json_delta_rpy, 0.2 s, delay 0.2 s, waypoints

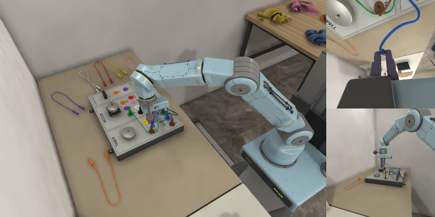R 554 -300 180, 4 22 -97, -99 16 -1, 10. Base. Camera 795 253 918, -32 -59 -74, -87 49 -2

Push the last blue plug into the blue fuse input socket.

{"arm": {"position": {"x": -29.4, "y": -48.1, "z": 20.0}, "rotation": {"roll": -12.8, "pitch": 2.0, "yaw": 23.2}, "grip": 0.01}, "base": {"forward": 0.0, "left": -0.5, "turn_left": 0.0}}
